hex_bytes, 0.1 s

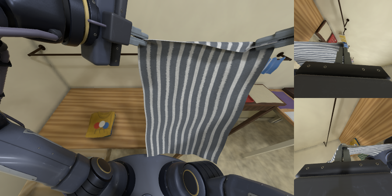R 283 92 257, -57 59 57, 42 81 -40, 2. L -13 81 253, 59 41 70, 27 -91 32, 2. Base. Head 0 49. Camera 1598, 0 75 66, 100 0 0

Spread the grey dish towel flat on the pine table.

7EB7F07DE800800800FFF7F380E7DD800800800FF8800800800800800
